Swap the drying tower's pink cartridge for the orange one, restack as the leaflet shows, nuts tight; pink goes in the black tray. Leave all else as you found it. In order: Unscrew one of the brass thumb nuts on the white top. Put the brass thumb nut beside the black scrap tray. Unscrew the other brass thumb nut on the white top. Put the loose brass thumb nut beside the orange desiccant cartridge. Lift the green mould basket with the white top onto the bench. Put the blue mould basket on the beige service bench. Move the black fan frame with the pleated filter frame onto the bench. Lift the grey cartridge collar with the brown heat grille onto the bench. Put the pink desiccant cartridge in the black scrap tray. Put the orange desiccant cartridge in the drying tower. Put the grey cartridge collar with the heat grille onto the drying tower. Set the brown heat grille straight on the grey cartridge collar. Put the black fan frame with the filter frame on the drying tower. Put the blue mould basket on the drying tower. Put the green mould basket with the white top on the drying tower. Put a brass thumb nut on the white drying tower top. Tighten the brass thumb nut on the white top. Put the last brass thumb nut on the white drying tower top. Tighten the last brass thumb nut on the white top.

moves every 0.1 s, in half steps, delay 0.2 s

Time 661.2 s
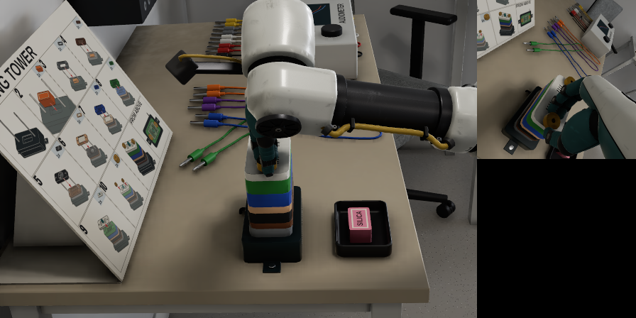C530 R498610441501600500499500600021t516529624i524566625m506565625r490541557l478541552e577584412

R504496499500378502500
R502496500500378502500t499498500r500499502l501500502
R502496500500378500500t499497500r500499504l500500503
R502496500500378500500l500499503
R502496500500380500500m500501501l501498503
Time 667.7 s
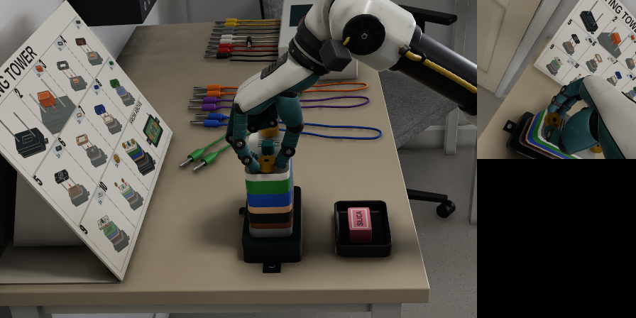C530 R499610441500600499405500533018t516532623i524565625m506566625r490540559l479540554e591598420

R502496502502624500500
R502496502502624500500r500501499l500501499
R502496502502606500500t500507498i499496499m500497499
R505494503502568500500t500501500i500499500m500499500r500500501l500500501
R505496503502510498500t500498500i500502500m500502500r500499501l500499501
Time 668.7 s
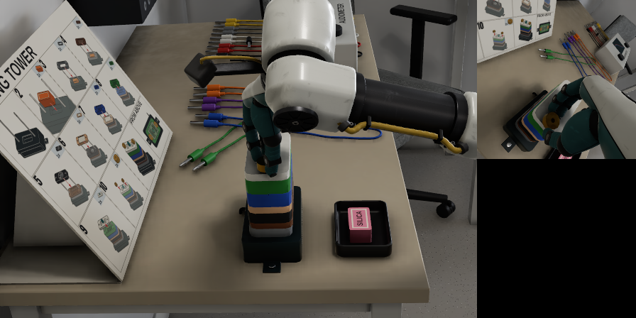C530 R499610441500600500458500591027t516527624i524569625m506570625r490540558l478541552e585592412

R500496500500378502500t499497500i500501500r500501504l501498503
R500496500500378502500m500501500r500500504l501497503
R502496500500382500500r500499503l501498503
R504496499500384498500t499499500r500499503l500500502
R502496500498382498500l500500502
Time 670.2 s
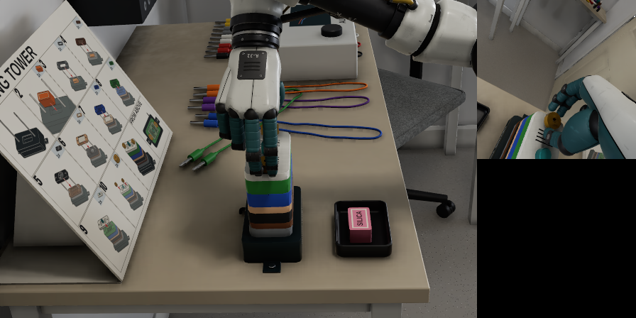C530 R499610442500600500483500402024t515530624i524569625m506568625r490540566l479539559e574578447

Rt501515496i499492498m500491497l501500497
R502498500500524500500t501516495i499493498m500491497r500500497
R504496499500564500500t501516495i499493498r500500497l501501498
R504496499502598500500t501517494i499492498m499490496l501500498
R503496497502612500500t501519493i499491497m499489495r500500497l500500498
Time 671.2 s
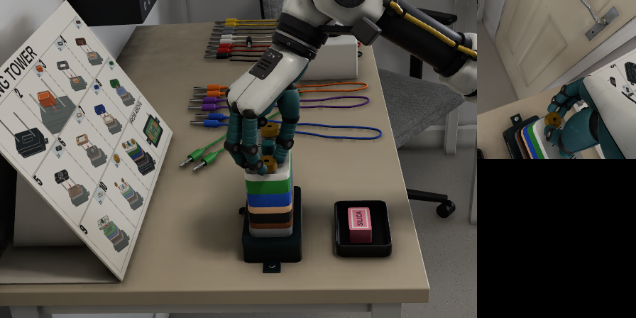C530 R499610441500600500406500466017t516533623i524565625m506566625r490541559l479540553e591598436

R502496502502618500500t500513495i499494498m500492497
R502496502502618500500r500501499l500501499
R502496502504618499500t499512496i499495499m500493498r500501499
R502496502504618499500t499513496i499494499
R502496502502618500500t499516494i498493498m500492497
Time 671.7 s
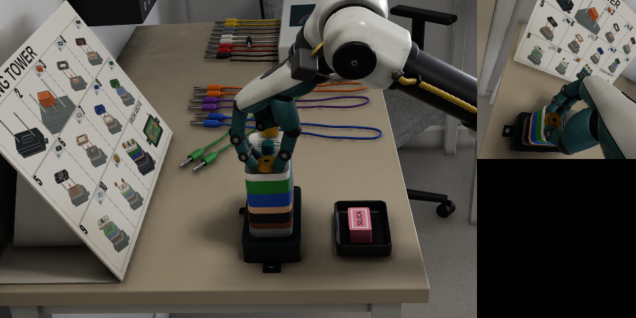C530 R499610441500600499420501560018t517532623i524565625m506566625r490542556l478541551e589596415

R502496502502616500500t499519493i498492497m499490496
R505496503502614498500t500520493
R505496503502602498500i499493498
R507494503502568500500t502520493m500490496
R509494502500532500500
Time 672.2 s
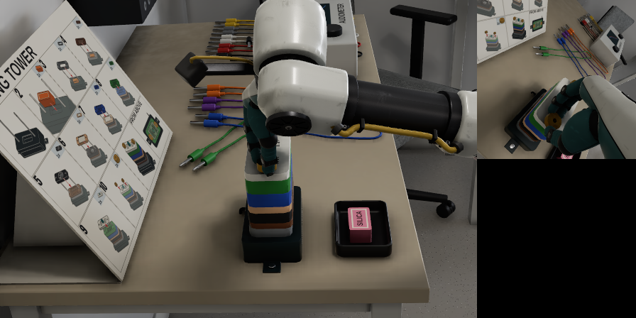C530 R498611441500600500505500600018t514532623i524564624m506565625r490542556l478542551e574579412

hold
hold
R507496503
hold
R503496497500500500500t505520493i498493498m500492497
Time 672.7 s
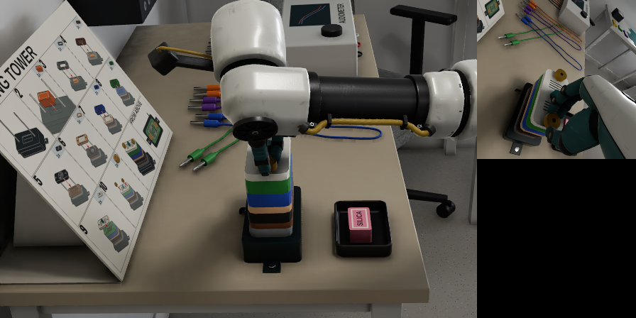C530 R498610441499600500526500597017t513532623i524564624m506565624r490542556l478542551e571576412

hold
hold
R504496499
R502496498500500500500
hold
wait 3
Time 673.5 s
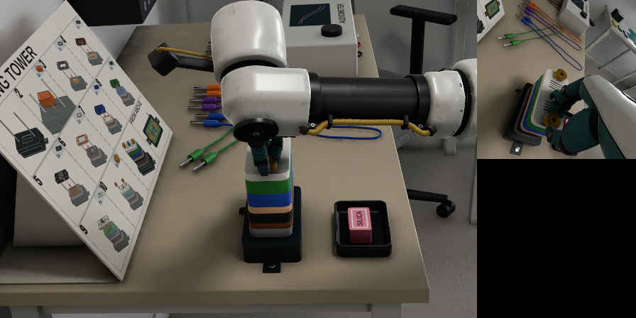C530 R498610441499600501526499597017t514532623i524565625m506565625r490542556l478542551e571576412

Rt503511497i499495499m500495498
Rt500501500i500499500m500499500
Rt500498500i500502500m500502500
Rt500496500i500504500m500504500
Rt500496500i500504500m500504500
hold
Rt501496500m500501500r500500503l500499504
Rr500499504l500499503
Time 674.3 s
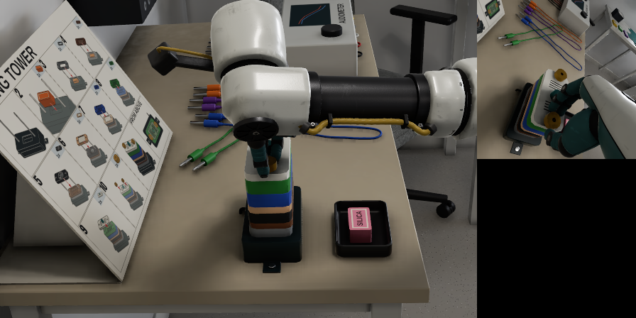C530 R498610440499600501526500597027t514528624i524569625m507570625r490542556l478542551e571575412

R504496499500482498500t501497501i500501500r500498507l501498505
R506498501500444498500r500499504l500500503
R507498503500410498500r500500504l500501503
R509496502500390500500t500499500r500500502l500500502
R506494501500382500500t500506500i500496500m500496500r500499503l501499503
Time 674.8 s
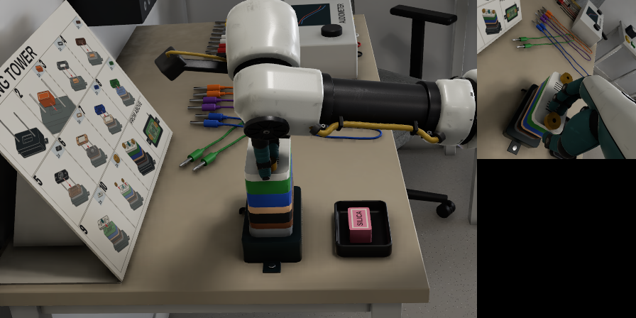C530 R498611441500600500503500600032t515524624i524571625m507570625r490541563l478540556e574580412

R504498499500380500500
R502496500502386502500i500496500m500495500
R502496500502422502500t500504500i500496500m500495500
R502496498502460502500i500496500
R501496496500486500500t501504499i499498500m500499500
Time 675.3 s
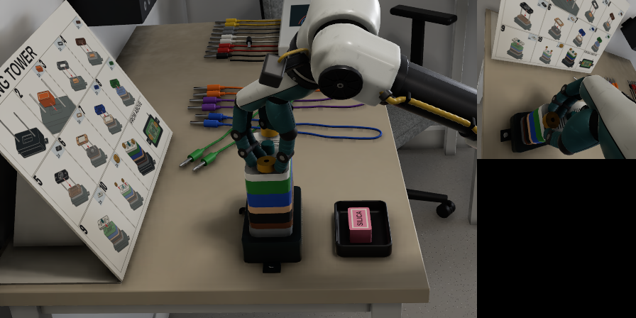C530 R499610442500600500417500556021t515529625i524566625m506565625r490540566l479539559e590597417

Rt501513496i499495498m500496498r500501498l500500498
Rt502522492i498490497m499492496r500500497
Rt502523491i498489496m499490495r500500497l501500497
Ri498487496m500489496r500500497
R502496498500530500500t503522492m500490496r500500497l501501498
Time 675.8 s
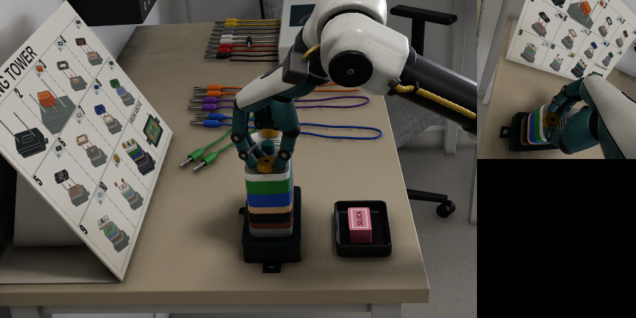C530 R499610441500600500414500551017t514532624i524566625m506563624r490540564l479539558e590598418

R502496498500574500500r500500497l500500498
R501496496500608500500t504522492r500500497l500500498
R499496496500622500500
R500496498502602500500t507522492r500501497l500501498
R502494500502574500500
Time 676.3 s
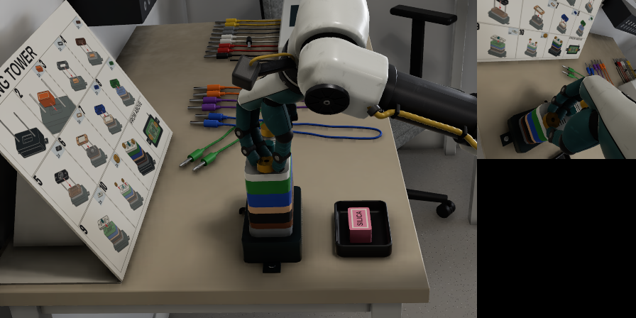C530 R499611441500600500459500591016t511532623i524564625m506563625r491540559l479540554e584591412

R502494500500548500500
R502494502500540500500t510522492i498489497r499501499l500501498
R504496499500488500500
hold
Rt511523492r500502499
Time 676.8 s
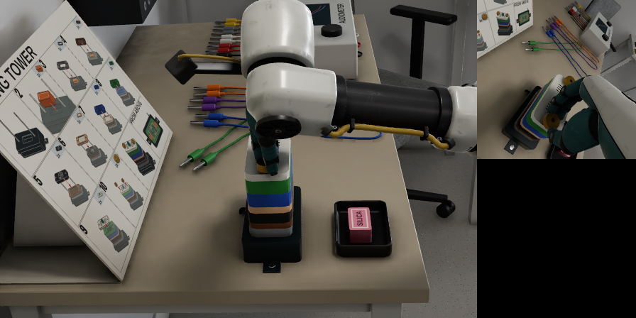C530 R498610441500600500496500600016t510532624i524564625m506563625r490542557l478541551e577583411

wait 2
Rt504513496i499494498m500495498
Rt500501500i500499500m500499500r500499500
Rt500498500i500502500m500502500
R502496498t501497500i500504500m500504500
Rt501491500i500509500m500510500r500499502l500499501
Rt502488500i499508500m500510501r500499504l500498505
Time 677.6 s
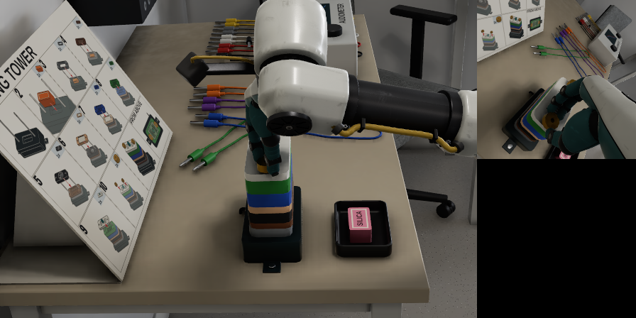C530 R499610441500600500487500599021t512529624i525566625m506564625r490542556l478542551e579585411

Rt502492500r500497504l500499504
Rr500499506l501498504
Rt501500500r500500506l501499505
hold
Rt500501500r500500502l500500502
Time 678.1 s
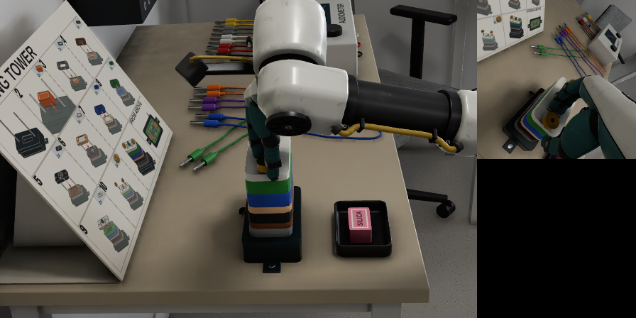C530 R499610441500600500487500599040t515519624i524574625m506573625r490540561l478540555e579585411

Rr500500501l500500501
R502488498500492500500
R502470498500478500500
R506452499500464500500t500490500i500510500m500510500
R510442498500456500500
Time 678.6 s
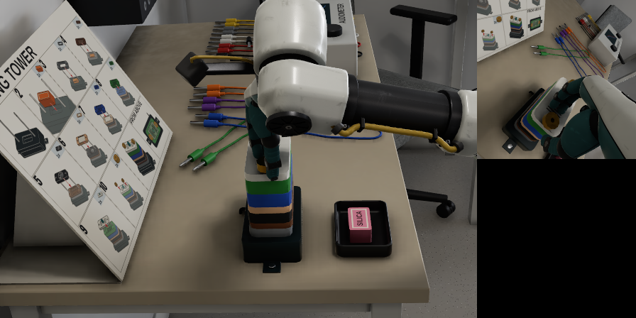C530 R499610441500600500486500599040t515519624i524574625m506574625r490540566l479539559e579586411

R518442498500448500500
R526450497500438500500
R533456499500430500500
R536458498500430500500
R536460498500436500500
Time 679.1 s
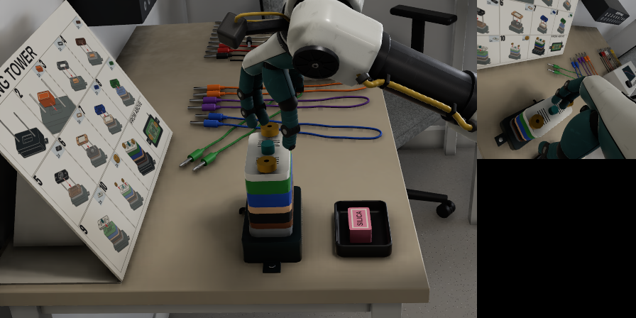C530 R502597441500600500444500583059t515510624i524584625m506584625r490540566l479539560e584591411

R530470498500452500500
R520480498502468500500
hold
R503494497500496500500
hold
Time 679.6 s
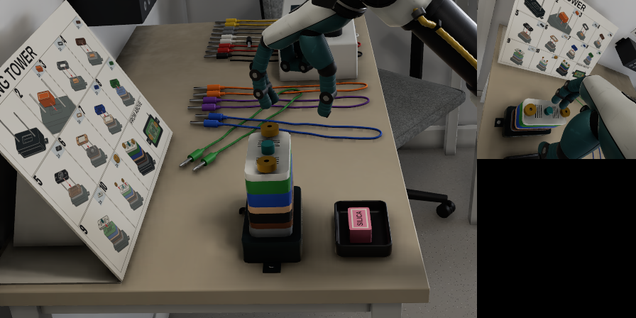C530 R508591441500600500415500553059t515509624i524584625m506584625r490540566l479539560e587594415

hold
hold
hold
hold
hold
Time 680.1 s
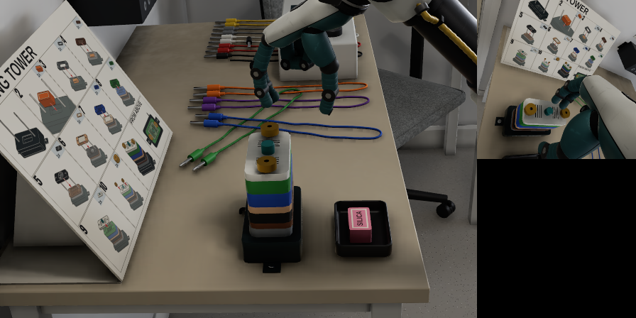C530 R509590441500600500414500551059t515509624i524584625m506584625r490540566l479539560e587594415

hold
hold
hold
hold
hold
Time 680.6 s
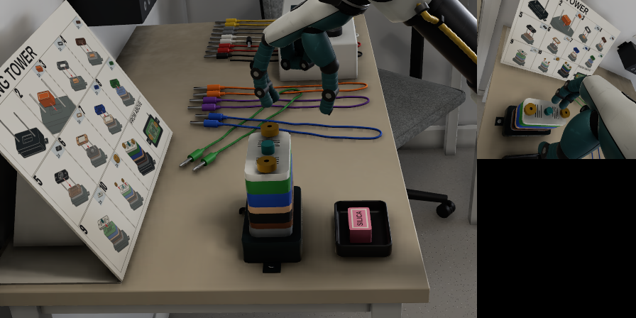C530 R509590441500600500414500551059t515509624i524584625m506584625r490540566l479539560e587594415

done
